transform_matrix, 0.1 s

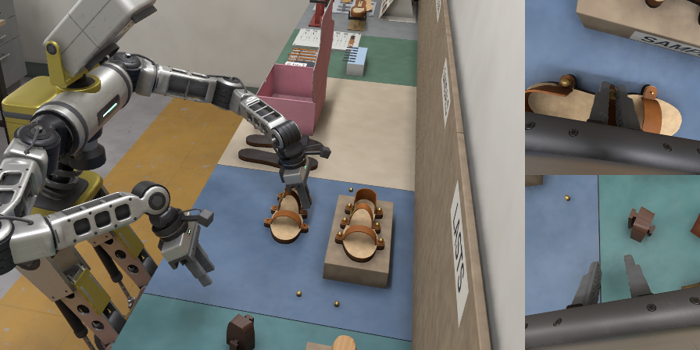R 439 -289 135, 49 9 -87, 17 -98 0, 33. L 582 149 49, 31 0 -95, 0 -100 0, 11. Base. Camera 743 -1198 965, -18 83 -53, 97 22 2
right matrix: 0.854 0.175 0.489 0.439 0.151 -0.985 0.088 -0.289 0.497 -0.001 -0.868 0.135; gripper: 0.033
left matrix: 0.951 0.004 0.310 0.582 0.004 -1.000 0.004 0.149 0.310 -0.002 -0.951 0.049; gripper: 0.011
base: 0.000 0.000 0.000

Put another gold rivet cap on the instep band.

right matrix: 0.854 0.175 0.489 0.439 0.151 -0.985 0.088 -0.288 0.497 -0.001 -0.868 0.135
left matrix: 0.951 0.005 0.310 0.581 0.004 -1.000 0.004 0.149 0.310 -0.002 -0.951 0.047; gripper: 0.000
